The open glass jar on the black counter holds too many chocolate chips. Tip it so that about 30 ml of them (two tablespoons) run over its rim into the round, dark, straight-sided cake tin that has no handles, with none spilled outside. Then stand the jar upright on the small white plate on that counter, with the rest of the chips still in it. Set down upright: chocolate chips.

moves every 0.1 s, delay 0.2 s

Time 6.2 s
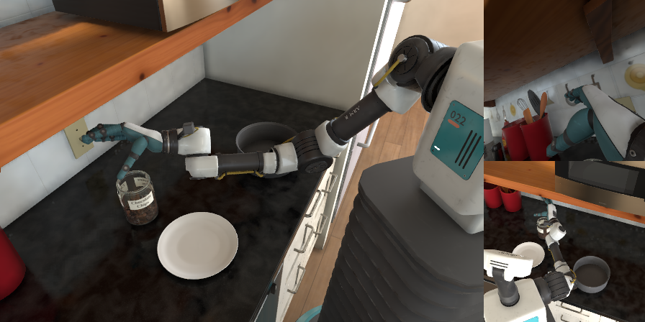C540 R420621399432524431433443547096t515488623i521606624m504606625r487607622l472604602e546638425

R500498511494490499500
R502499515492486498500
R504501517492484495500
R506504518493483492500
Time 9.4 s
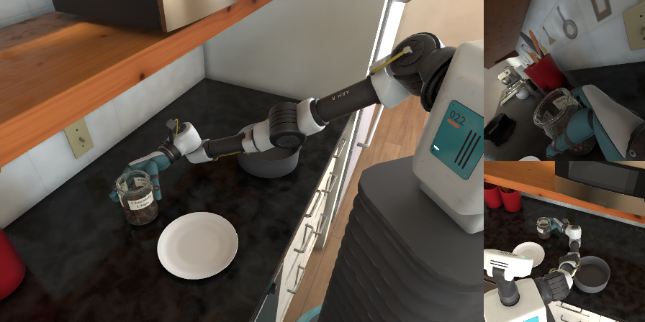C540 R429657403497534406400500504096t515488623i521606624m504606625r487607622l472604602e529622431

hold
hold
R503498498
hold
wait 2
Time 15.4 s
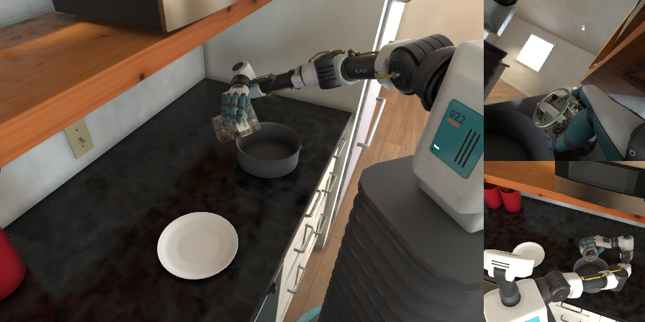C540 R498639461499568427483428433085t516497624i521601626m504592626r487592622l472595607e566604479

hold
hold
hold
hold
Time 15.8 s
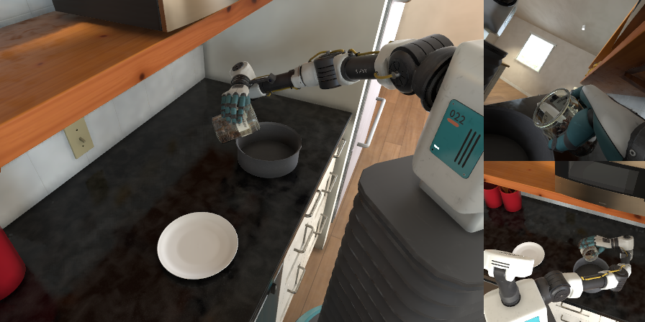C540 R498639461499568427483428433085t515497624i521601626m504592626r487593622l472595607e566604479

hold
hold
R502499498500500505500
R504501499499500509500
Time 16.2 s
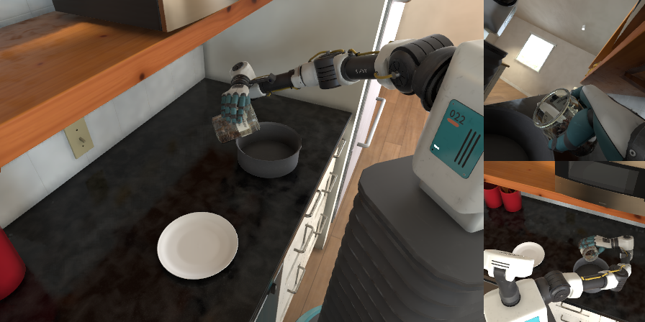C540 R498639461499568427483428433085t515497624i521601626m504592626r487593622l472595607e566604479

R505501499498500512500
R506499499498500514500
R507497498498500516500
R508497499499500516500
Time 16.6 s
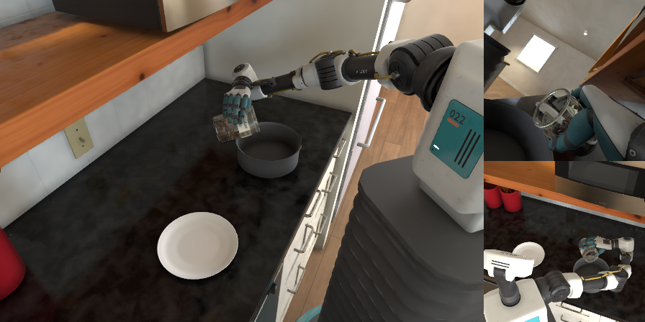C540 R498641461492567426490426434085t515497624i521601626m504592626r487593622l472595607e567605479

R508497499498500516500
R507497499498500516500
R507497498498500516500
R507498498498500515500t500546497i500485503r501497500
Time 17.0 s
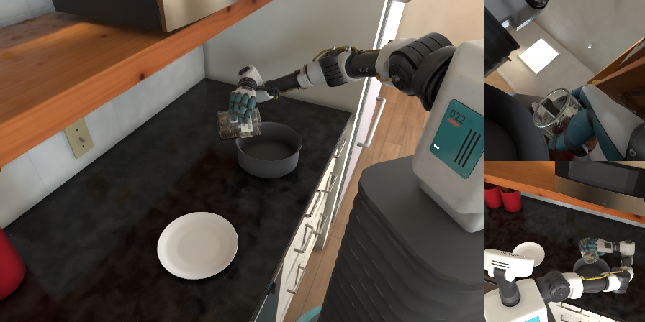C540 R500641462478561424507423436085t515497624i521601626m504592626r487593622l472595607e570603481

R507498498499500512500t502546495i499478503m500488498r500496500l500498501
R507498499499500508500
R512497500
R519496501
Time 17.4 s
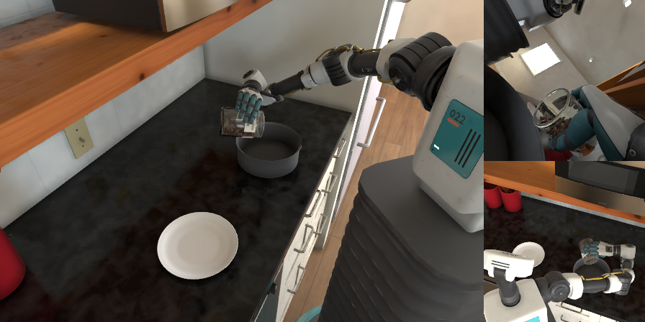C540 R502641462466553423522425438085t515497624i521601626m504592626r488592622l472595607e573602482

R517496500
R501496497
R486496495
R490496496
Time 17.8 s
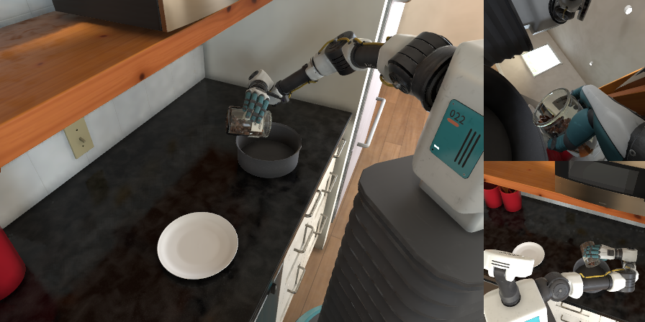C540 R507641463464552422524425439084t517497624i521601626m504592625r487592622l472593608e575594485

R506497499
R518497500
R509496499501500501500
R492496496
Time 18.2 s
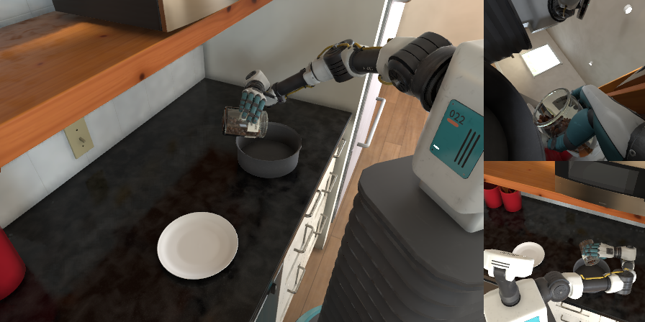C540 R505641462465552422524425439084t517497624i520601626m504592625r487592622l472593608e574598484

R486496495
R499497497
R515496500
R514496500
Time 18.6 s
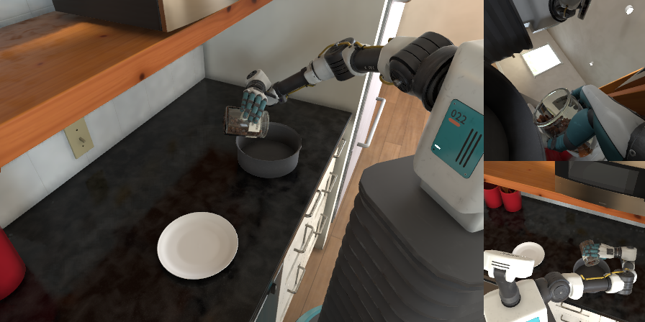C540 R504641462464552422525425439084t517497624i520601626m504592625r487592622l472593608e574599483

R498496497
R485496495
R486497495
hold
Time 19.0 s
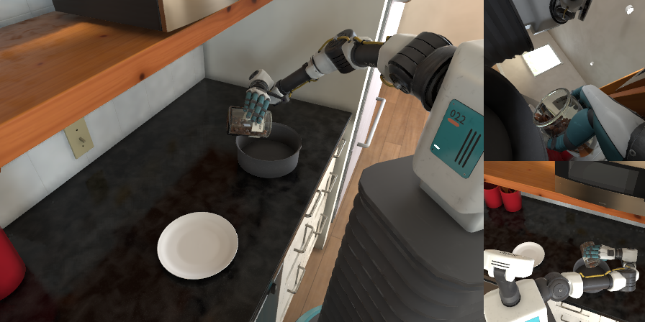C540 R506641463464552422525425438084t517497624i520601626m504592625r487592622l472593608e575595485

hold
R502496498
hold
hold
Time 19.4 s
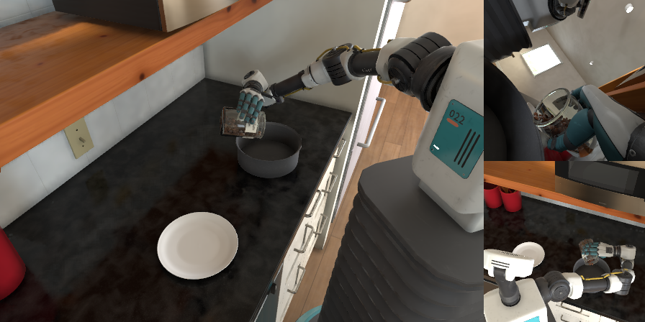C540 R502641462464552422525425439084t517497624i520601626m504592625r487592622l472593608e573602482

hold
hold
hold
hold
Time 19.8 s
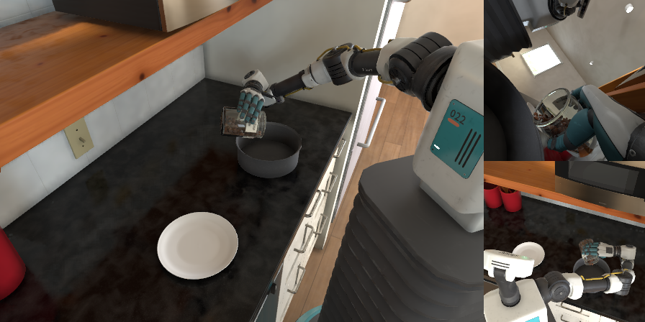C540 R502641462464552422525425438084t517497624i520601626m504592625r487592622l472593608e573602482

hold
hold
hold
R511497499500500502500
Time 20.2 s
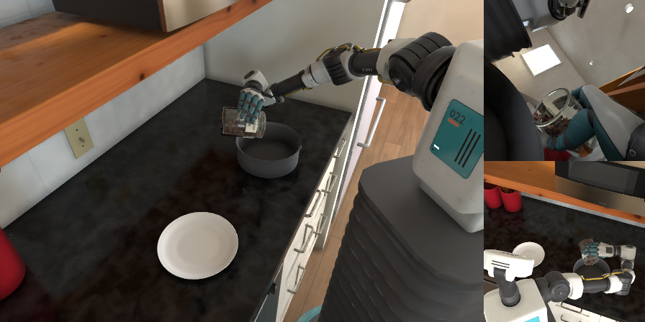C540 R502641462464552422525425438084t517497624i520601626m504592625r487592622l472593608e573602482

R520497501500500503500
R519497501500500503500
R502496498
R487496495
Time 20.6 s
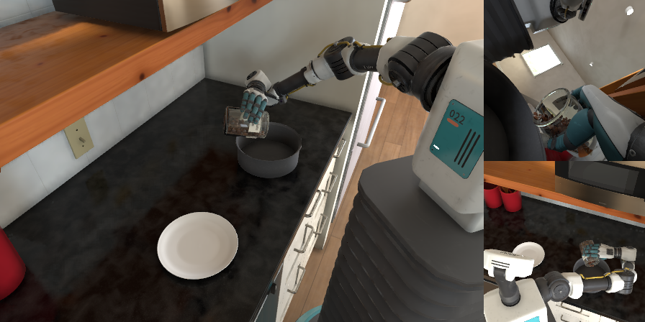C540 R506641462463551422526426439084t517497624i520601626m504592625r487592622l472593608e575596484

R490496495
R506497498
R518497501
R508496499500500501500
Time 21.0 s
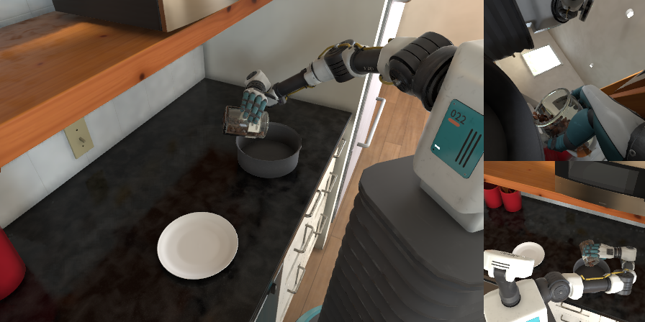C540 R504641462463550422527426439084t517497624i520601626m504592625r487592622l472593608e574600483

R492495496
R483496495
R488497496
hold
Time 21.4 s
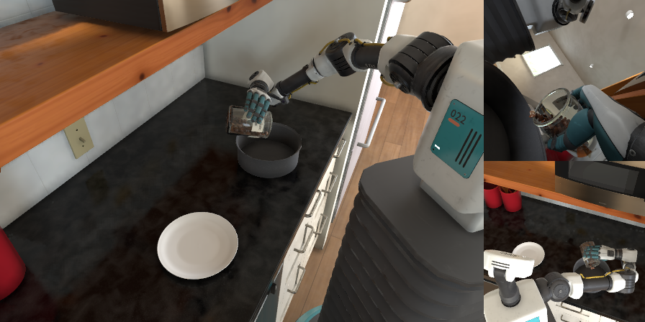C540 R506641462463550422528426439084t517497624i520601626m504592625r487592622l472593608e575597484

hold
hold
hold
hold
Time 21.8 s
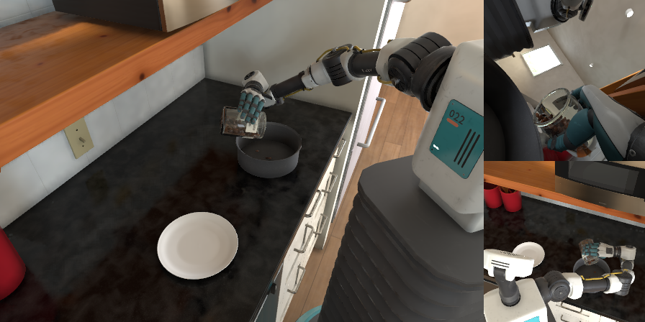C540 R503641462463550422528426439084t517497624i520601626m504592625r487592622l472593608e573602482

hold
hold
hold
hold
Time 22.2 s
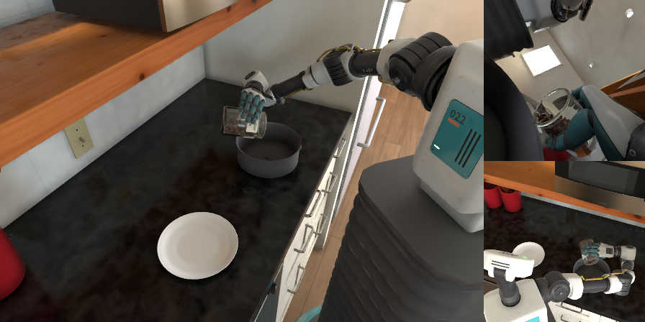C540 R503641462463550422528426439084t517497624i520601626m504592625r487592622l472593608e573602482

hold
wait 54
R511497499500500502500
R521497501500500503500
R518497500500500503500
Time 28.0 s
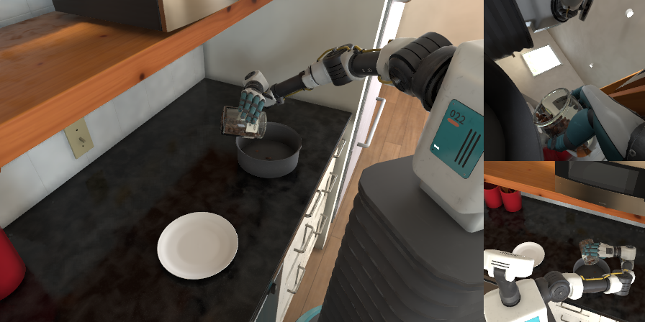C540 R503641462463550422528426439084t517497624i520600626m504592625r487592622l472593608e573602482

R500496498
R486496495
R492496496
R509497499
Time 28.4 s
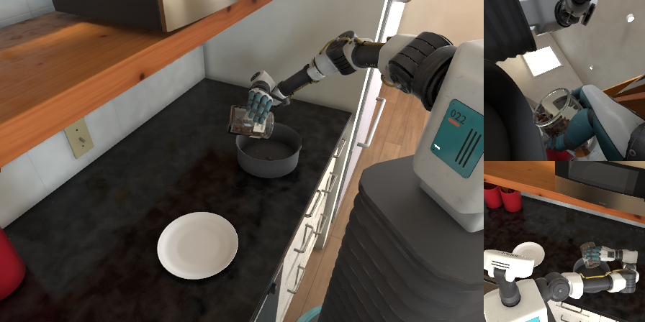C540 R508641463461549422530426439084t517497624i520600626m504592625r487592622l472593608e576596484

R517497500
R504496498
R488495496
R484496495
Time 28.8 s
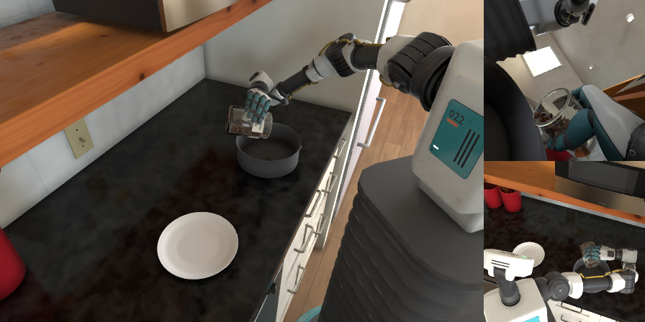C540 R508641463461549422530426439084t517497624i520600626m504592625r487592622l472593608e576595485

R491497496
hold
hold
hold
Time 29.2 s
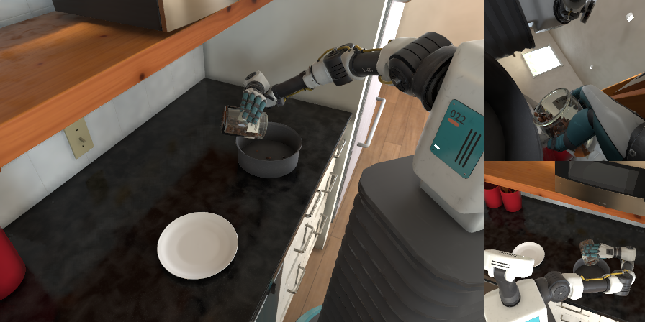C540 R503641462461549422530426439084t517497624i520600626m504592625r487592622l472593608e574602482

hold
hold
R501497498
hold
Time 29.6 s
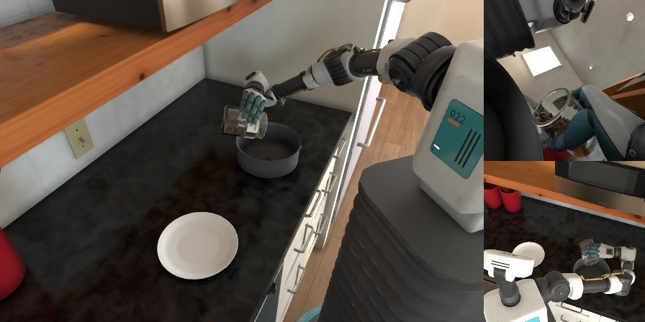C540 R503641462461549422530426439084t517497624i520600626m504592625r487592622l472593608e574602482

hold
hold
hold
hold
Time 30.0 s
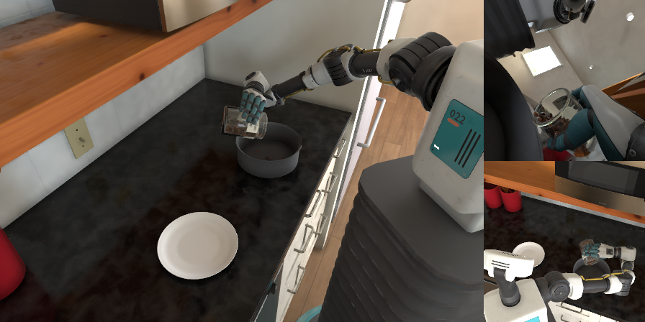C540 R503641462461549422530426439084t517497624i520600626m504592625r487592622l472593608e574602482

R511497499500500502500
R521497501
R517496500500500502500
R498496497
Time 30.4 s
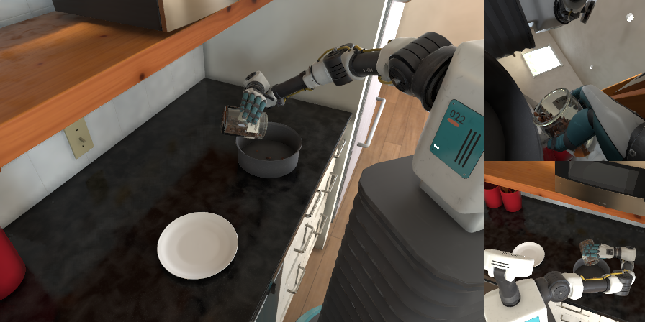C540 R506641462461548422531427439084t517497624i520600626m504592625r487592622l472593608e576597484

R485496495
R495496497
R513496500
R514497500
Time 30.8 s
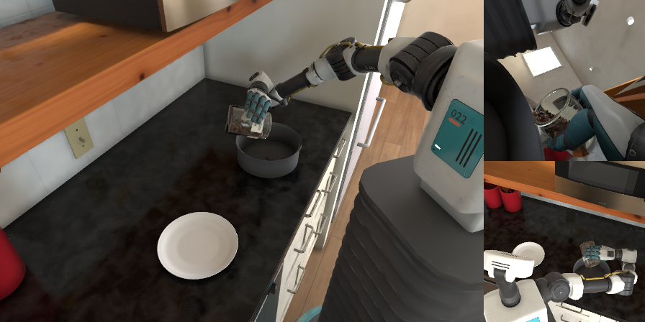C540 R505641462460547422532427440084t517497624i520600626m504592625r487592622l472593608e575600483

R498496497
R486496495
R496496497
R513497499
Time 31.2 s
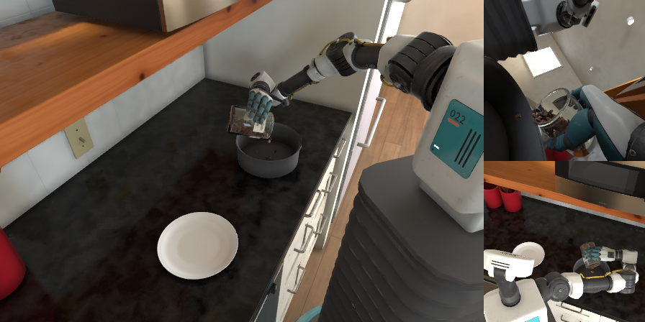C540 R507641463460548422531427439084t517497624i520600626m504592625r487592622l472593608e576597484

hold
R498496497
R484496496
R486497496
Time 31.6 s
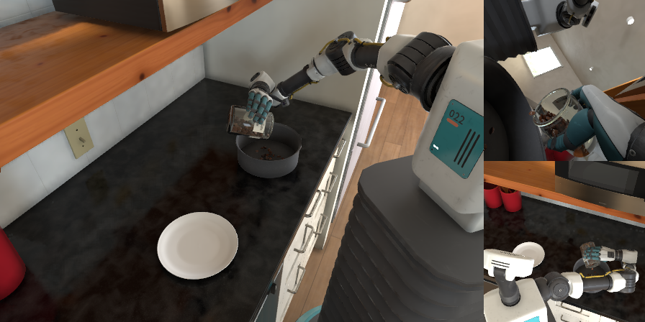C540 R508641463460548422531427439084t517497624i520600626m504592625r487592622l472593608e576596484

hold
hold
hold
hold
